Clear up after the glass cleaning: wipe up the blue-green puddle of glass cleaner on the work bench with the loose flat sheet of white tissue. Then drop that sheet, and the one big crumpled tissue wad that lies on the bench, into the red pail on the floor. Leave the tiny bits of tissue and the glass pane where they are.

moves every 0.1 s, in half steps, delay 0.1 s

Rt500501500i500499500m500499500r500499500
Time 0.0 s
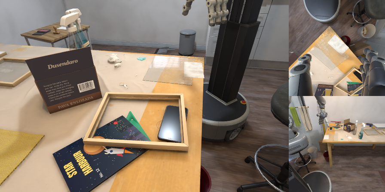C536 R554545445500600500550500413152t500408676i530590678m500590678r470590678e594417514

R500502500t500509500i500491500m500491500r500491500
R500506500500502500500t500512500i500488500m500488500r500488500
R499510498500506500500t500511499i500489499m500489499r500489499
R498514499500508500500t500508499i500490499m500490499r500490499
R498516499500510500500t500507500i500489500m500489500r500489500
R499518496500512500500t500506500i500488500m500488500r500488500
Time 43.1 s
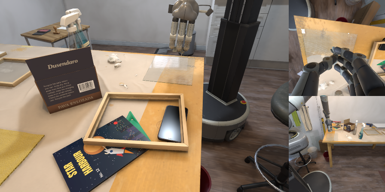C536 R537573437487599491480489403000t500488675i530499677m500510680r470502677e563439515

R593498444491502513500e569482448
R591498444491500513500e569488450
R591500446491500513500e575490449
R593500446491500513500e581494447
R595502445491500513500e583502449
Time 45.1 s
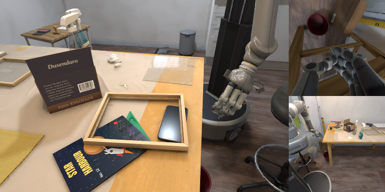C536 R575631398453582468486458411000t500488675i530499677m500510680r470502677e613488468

R454598498
R456590499
R461578500
R469558502
R480536501
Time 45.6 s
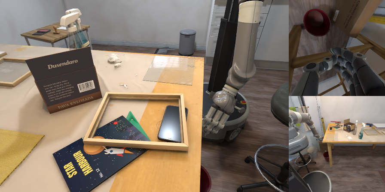C536 R563657397453582468486458410000t500488675i530499677m500510680r470502677e606516471

R488516501
hold
hold
hold
hold
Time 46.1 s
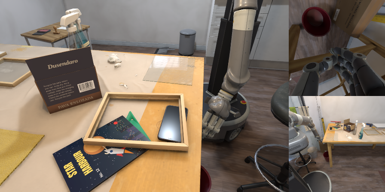C536 R561661397453582468486457411000t500488675i530499677m500510680r470502677e605522473

hold
hold
R500500500
hold
hold
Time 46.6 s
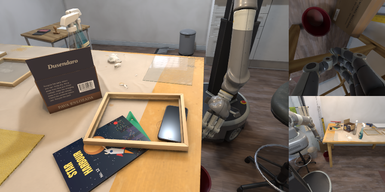C536 R561661397453582468487457411000t500488675i530499677m500510680r470502677e604522473

hold
hold
hold
hold
hold
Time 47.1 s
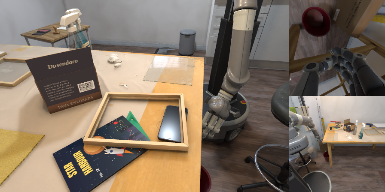C536 R561661397453582468486457411000t500488675i530499677m500510680r470502677e605523473

hold
hold
hold
hold
hold
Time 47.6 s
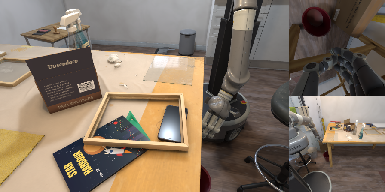C536 R561661397453582468486457411000t500488675i530499677m500510680r470502677e605523473

hold
hold
hold
hold
hold
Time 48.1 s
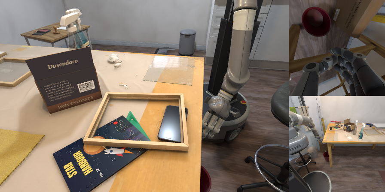C536 R561661397453582468486457411000t500488675i530499677m500510680r470502677e605523473

hold
hold
hold
hold
hold
